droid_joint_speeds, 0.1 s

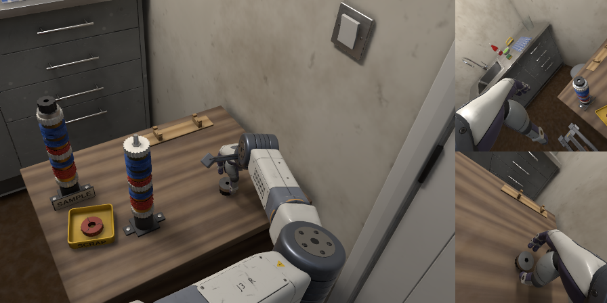R joints 49 63 -57 63 83 -42 -10, 618 -539 44, 0 1 -100, 100 6 0, 56, tips 15 11 125, 24 82 125, 6 82 125, -10 40 66, -21 39 60. L joints 101 11 -70 78 62 -97 60, 625 -8 417, 0 0 -100, -100 0 0, 96, tips 15 12 123, 21 -106 124, 4 -106 125, -13 -107 122, -28 -104 102. Torso joints 649. Base. Camera -76 -297 828, 69 -23 -68, -25 -97 7

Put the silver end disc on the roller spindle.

[-0.02, -0.04, 0.00, -0.06, 0.00, 0.04, -0.03, 0.44, -0.002, 0.027, 0.000, 0.000, -0.031, 0.000, 0.000, -0.031, 0.000, 0.000, 0.000, 0.000, 0.000, 0.000, 0.000, 0.00, 0.00, 0.00, 0.00, 0.00, 0.00, 0.00, 0.00, 0.000, 0.000, 0.000, 0.000, 0.000, 0.000, 0.000, 0.000, 0.000, 0.000, 0.000, 0.000, 0.000, 0.000, 0.000, 0.000, 0.000, 0.000, 0.00]
